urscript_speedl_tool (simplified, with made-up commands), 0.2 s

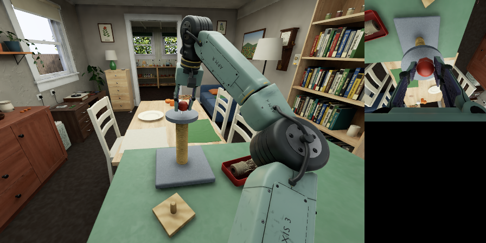R 4 180 540, -14 96 25, -99 -12 -10, 39. Base. Camera 520, 0 42 91, 100 0 0

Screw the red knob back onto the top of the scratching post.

speedl(in_tool([-0.117, -0.010, 0.056, 0.09, 0.20, -0.09]), a=5)
rq_move(187)
set_base([0.000, 0.000, 0.00])
